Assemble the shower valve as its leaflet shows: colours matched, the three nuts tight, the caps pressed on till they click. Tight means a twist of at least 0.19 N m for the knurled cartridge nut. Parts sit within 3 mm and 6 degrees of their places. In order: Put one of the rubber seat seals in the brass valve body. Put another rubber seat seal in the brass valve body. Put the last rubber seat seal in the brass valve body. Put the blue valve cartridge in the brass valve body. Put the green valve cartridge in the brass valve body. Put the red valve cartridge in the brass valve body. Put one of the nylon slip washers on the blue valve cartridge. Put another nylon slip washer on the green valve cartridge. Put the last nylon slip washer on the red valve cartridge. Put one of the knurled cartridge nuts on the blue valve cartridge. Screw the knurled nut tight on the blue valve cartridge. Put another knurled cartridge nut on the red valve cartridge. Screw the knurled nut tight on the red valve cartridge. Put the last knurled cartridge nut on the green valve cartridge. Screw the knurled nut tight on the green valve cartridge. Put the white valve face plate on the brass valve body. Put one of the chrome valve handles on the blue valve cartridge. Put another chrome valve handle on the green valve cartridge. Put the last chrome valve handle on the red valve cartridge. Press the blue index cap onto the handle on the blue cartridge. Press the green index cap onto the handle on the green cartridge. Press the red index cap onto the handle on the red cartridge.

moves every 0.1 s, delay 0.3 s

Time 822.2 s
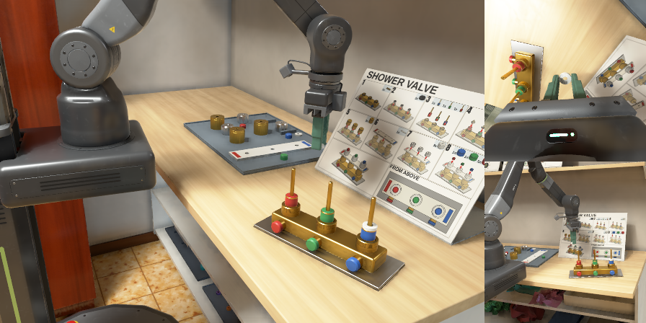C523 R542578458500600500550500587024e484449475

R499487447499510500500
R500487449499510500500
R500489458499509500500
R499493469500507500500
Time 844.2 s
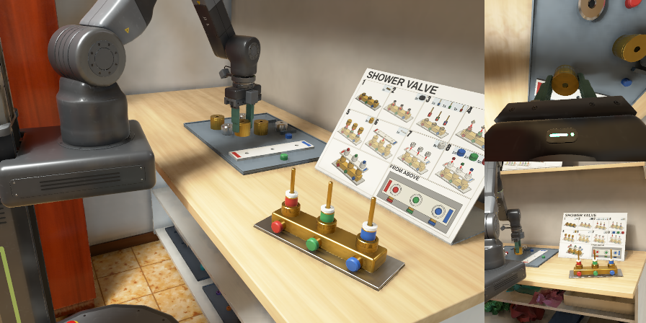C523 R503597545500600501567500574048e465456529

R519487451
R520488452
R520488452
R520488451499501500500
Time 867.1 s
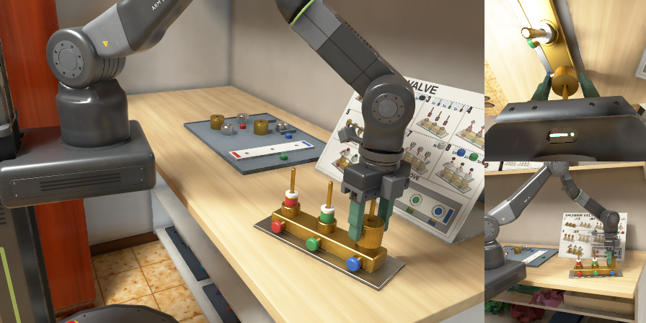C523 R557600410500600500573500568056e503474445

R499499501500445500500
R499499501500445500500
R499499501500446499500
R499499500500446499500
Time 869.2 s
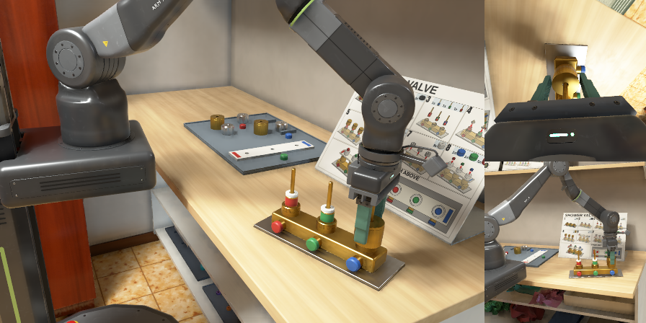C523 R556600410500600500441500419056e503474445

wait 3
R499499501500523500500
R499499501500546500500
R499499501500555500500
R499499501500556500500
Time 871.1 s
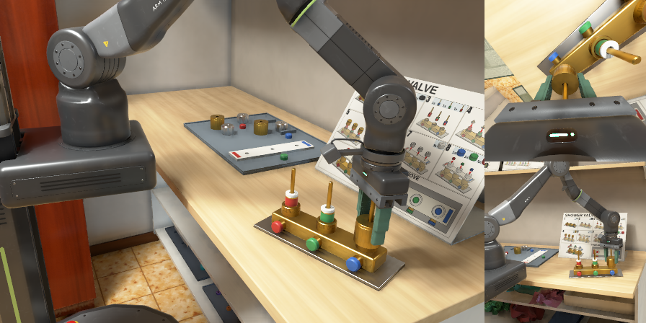C523 R557600410500600500501500600048e503474445

R497499502500556500500
R497499503500556500500
R497499503500556500500
R497499503500555500500
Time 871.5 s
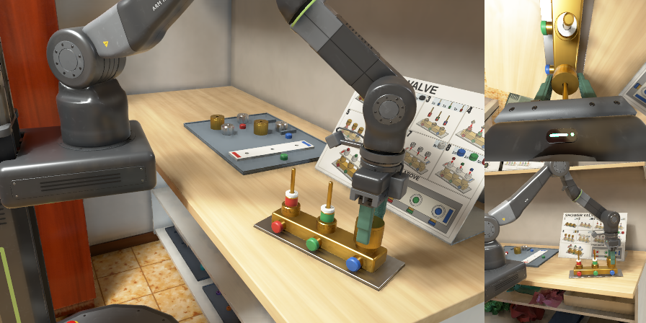C523 R557600409500600500575500566048e503474445

R497499503500555500500
R498499503500556500500
R498499503500556500500
R498499503500556500500
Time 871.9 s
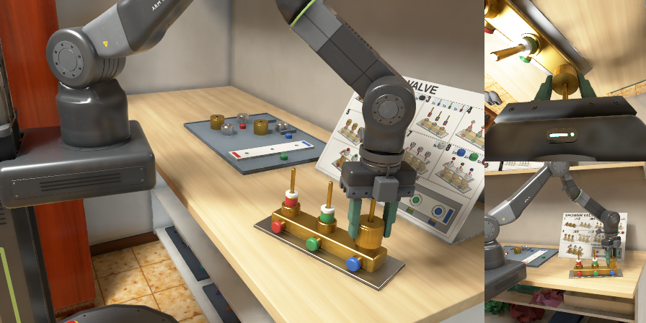C523 R557600409500600500598500479048e503474445

R499499503500556500500
R499499503500554500500
R499499503500548500500
R499499502500539500514
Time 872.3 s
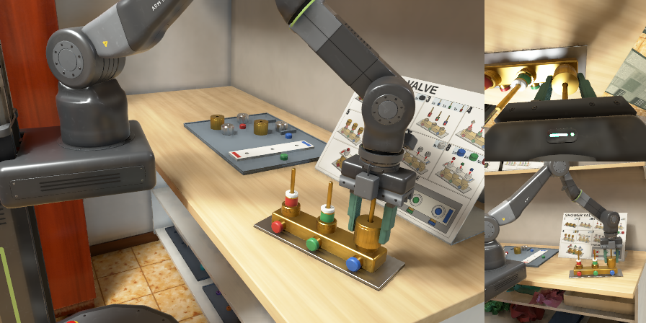C523 R556600409500600500558500419048e503474445

R499499502500522500508
hold
R499499502500501500500
hold
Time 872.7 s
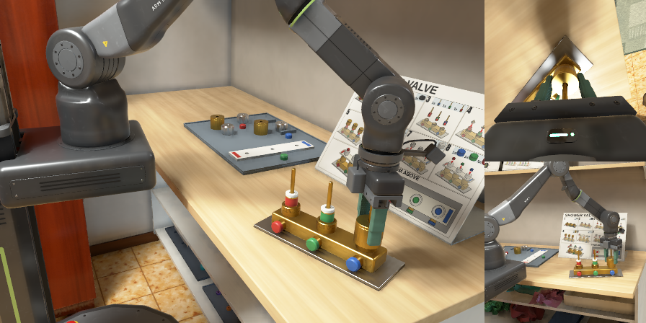C523 R556600410500600500496500400048e503474445

hold
R499498500500496500500
R499498500500477500500
R499499500500457499500
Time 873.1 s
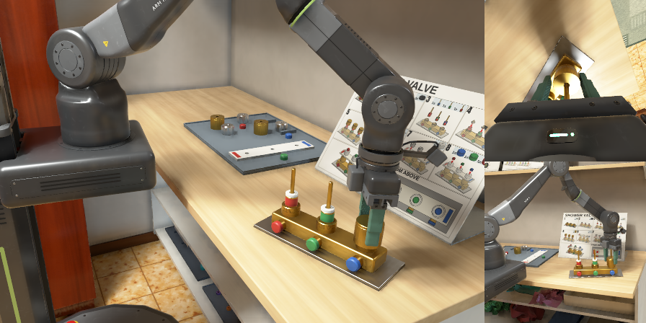C523 R556600410500600500495500400056e503474445

R499499501500447499500
R499499501500446500500
R499499501500446500500
R499499500500446500500
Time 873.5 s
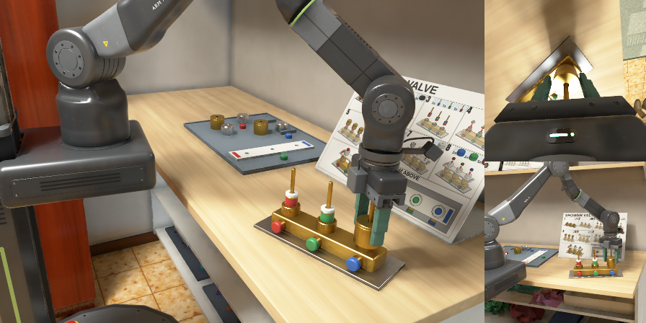C523 R556600410500600500546500411056e503474445

R499499500500445500500
R499499500500445500500
R499499501500446500500
R499499501500446500500
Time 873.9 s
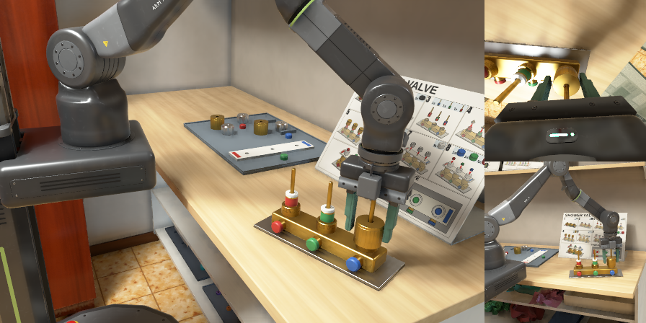C523 R556600410500600500593500463056e503474445

R499499501500446500500
R498499500500446500500
R498499500500445500500
R499499500500445500500
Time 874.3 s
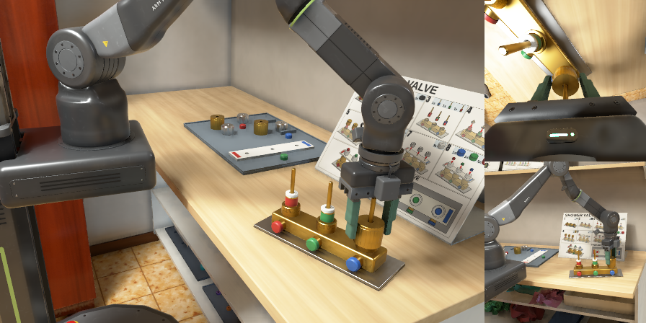C523 R557600410500600500591500542056e503474445

R499499501500446500500
R499499501500446500500
R499499500500445500500
R499499500500445499500
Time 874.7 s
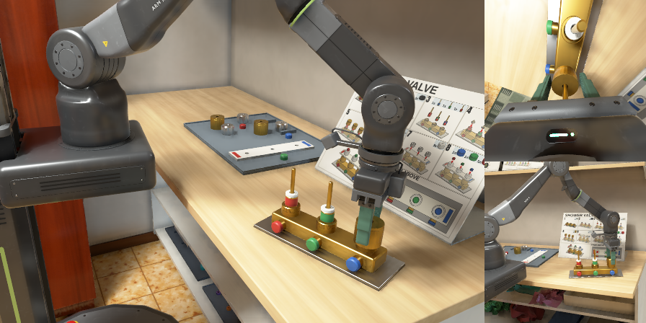C523 R556600410500600500521500598056e503474445

R499499500500446499500
R499499501499446500500
R499499501499446500500
R499499501500446500500
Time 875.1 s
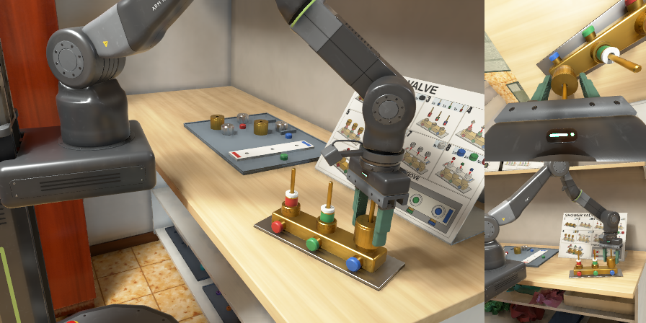C523 R556600410500600501452500588056e503474445

R498499500500446500500
R498499500500445500500
R499499500500445500500
R499499500500446500500
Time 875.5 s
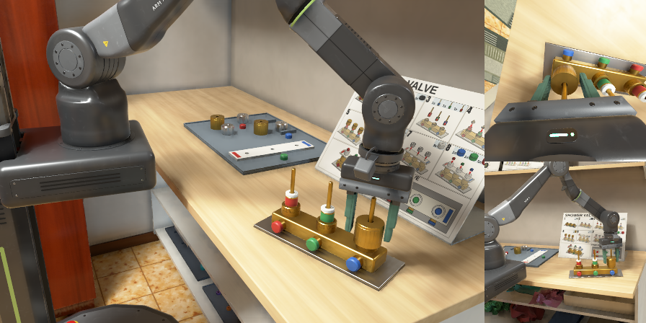C523 R557600410500600500403500526056e503474445

R499499501500446500500
R499499501500449499500
R499499501500468499500
R499499500500489500500
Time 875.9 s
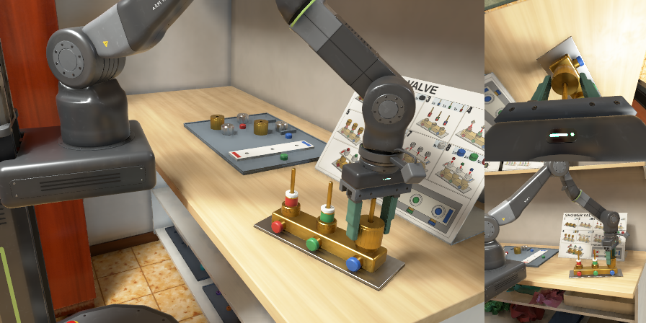C523 R556600410499600500415499447056e503474445

hold
R499499500500500500483
hold
hold
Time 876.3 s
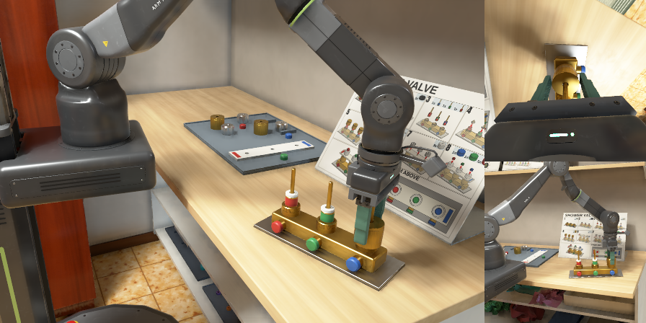C523 R557600410500600500442500419056e503474445

hold
hold
hold
hold
hold
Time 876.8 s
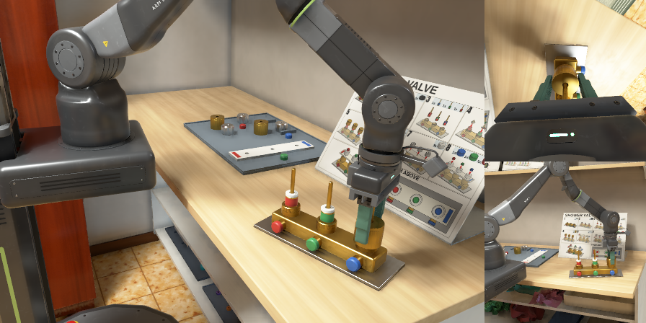C523 R556600410500600500442500419047e503474445

R499499501500522500500
R499499501500544500500
R499499501500552500500
R499499501500552500500
R498499501500553500500
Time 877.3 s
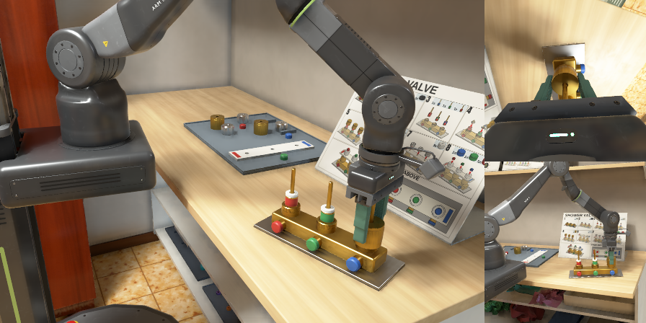C523 R557600410500600500419500441048e503474445

R498499501500553500500
R498499501500553500500
R498499501500553500500
R498499501500552500500
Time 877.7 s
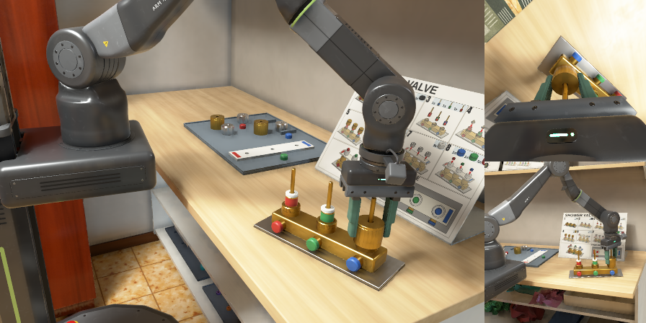C523 R557600410500600500401500516048e503474445

R497499501500552500500
R497499501500553500500
R497499501500553500500
R497499501500553500500
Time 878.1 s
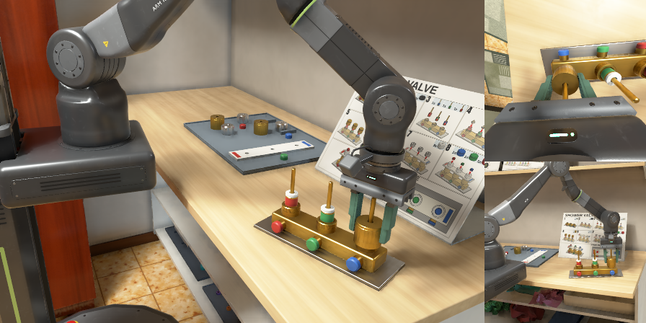C523 R557600410500600500441500581048e503474445

R497499501500553500500
R497499502500552500500
R497499502500552500500
R497499502500553500500
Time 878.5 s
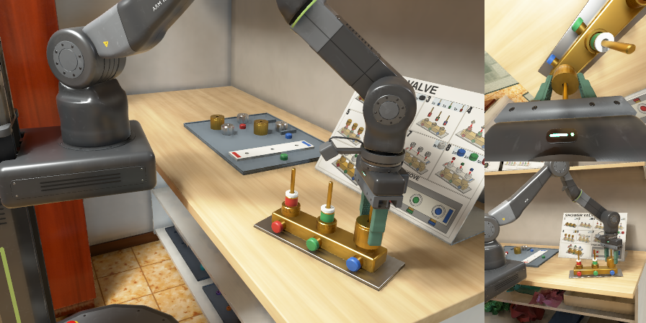C523 R557600410500600500526500597048e503474445

R497499502500553500500
R497499502500553500500
R497499502500553500500
R497499503500552500500
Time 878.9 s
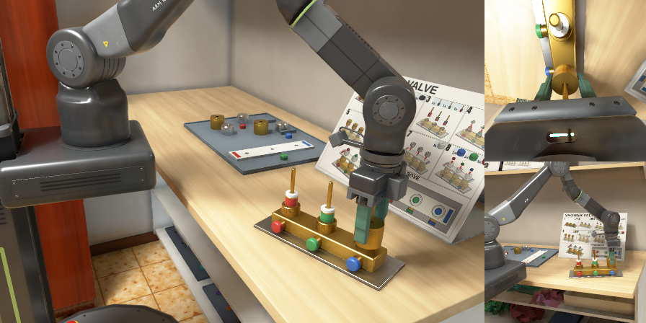C523 R557600409500600500582500558048e503474445

R497499503500552500500
R498499503500553500500
R498499503500552500500
R498499503500546500500
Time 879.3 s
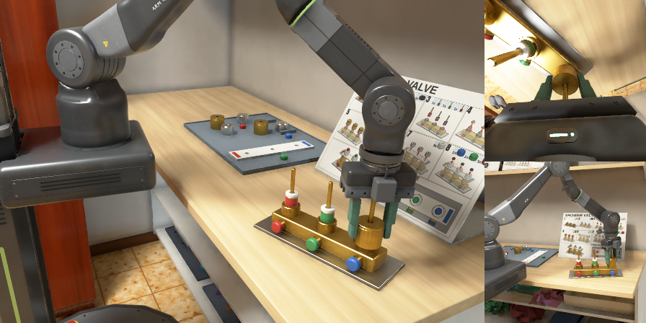C523 R557600409500600500599500483048e503474445

R498499503500538500514
R498499503500522500509
hold
R499499502500501500500
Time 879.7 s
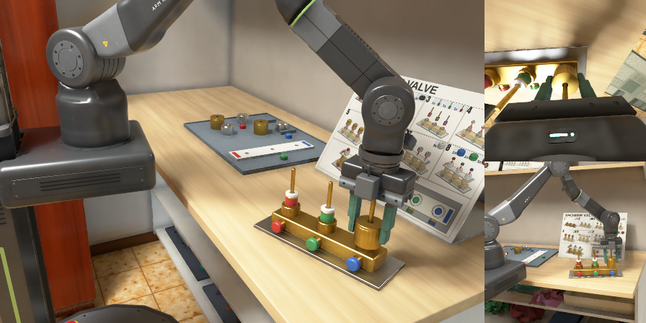C523 R556600409500600500566500425048e503474445

R499499500500498500500
R499499500500485500500
R499499500500472500500
R499499500500466500500
